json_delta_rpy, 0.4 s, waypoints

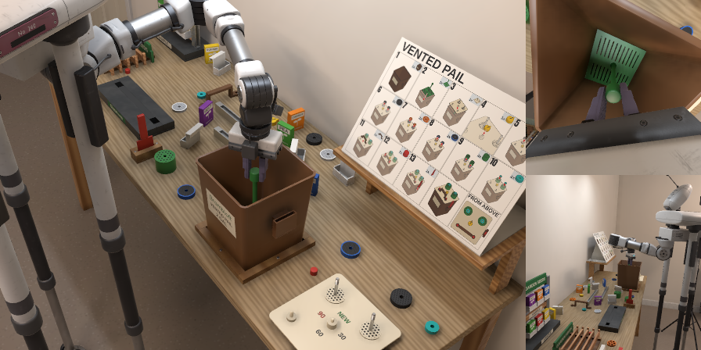R 333 -428 210, -1 0 -100, 15 -99 0, 25. Base. Camera -590 -943 1117, 67 36 -65, 48 -88 1

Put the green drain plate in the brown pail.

{"arm": {"position": {"x": 0.2, "y": -0.2, "z": -5.8}, "grip": 0.00}}
